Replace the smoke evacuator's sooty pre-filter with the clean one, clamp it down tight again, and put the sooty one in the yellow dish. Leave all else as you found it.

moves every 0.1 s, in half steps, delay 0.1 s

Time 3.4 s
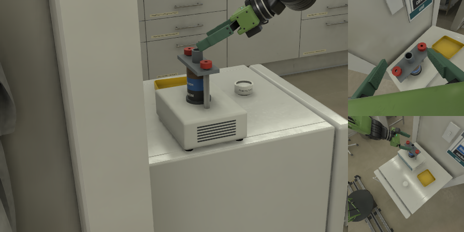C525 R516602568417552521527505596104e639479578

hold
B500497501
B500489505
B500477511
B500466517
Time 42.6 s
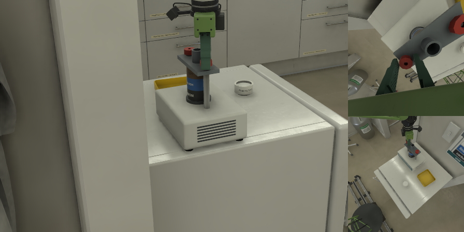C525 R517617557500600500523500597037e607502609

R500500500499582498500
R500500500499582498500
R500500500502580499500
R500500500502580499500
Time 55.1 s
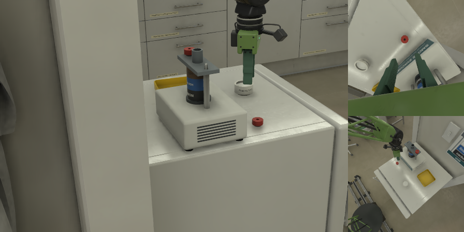C525 R544631573500600500465500406043e617489615

R475462508500568500500
R473462509500568500500
R471466509500566500500
R471466509500566500500
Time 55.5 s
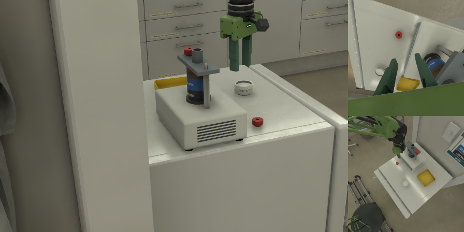C525 R539624574500600500428500430043e618488617

R469468508500566500500
R468468510500566500500
R466470511500566500500
R464472511500566500500
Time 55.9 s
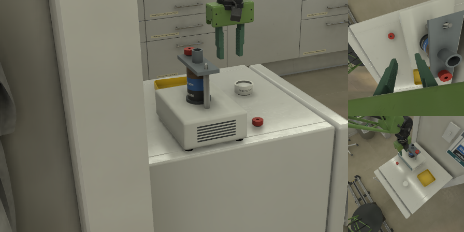C525 R532616577500600500402500478043e616487621

R460474512500566500500
R458474513500566500500
R456474515500566500500
R450478515500566500500
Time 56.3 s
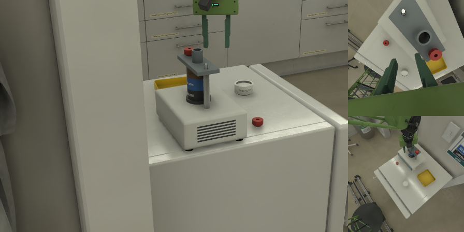C525 R523610579500600500404500527043e613489623

R445482518500566500500
R443490519500562500500
R443502519500556500500
R454512514500542500500
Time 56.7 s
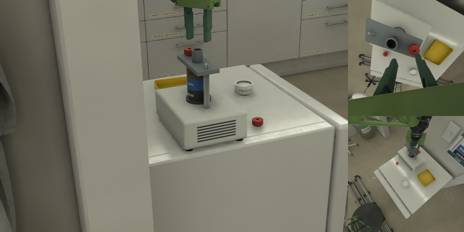C525 R512607583500600500423501563043e608493625

R475522507500524500500
R494516502501510502500
R500508500
R500504500
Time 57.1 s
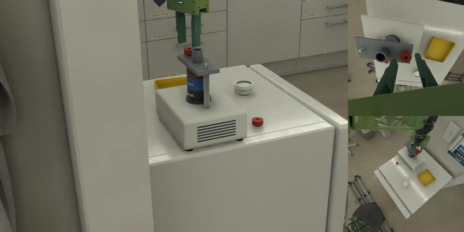C525 R508611584500600500434500575043e603497625

R500502500500500500500
hold
hold
R500516500500500500496
R500530500
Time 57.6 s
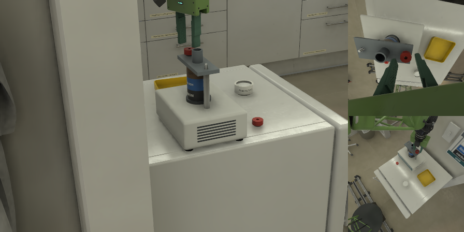C525 R507611584500600500434500575043e603497625

R500534500
R500524500
R500512500
hold
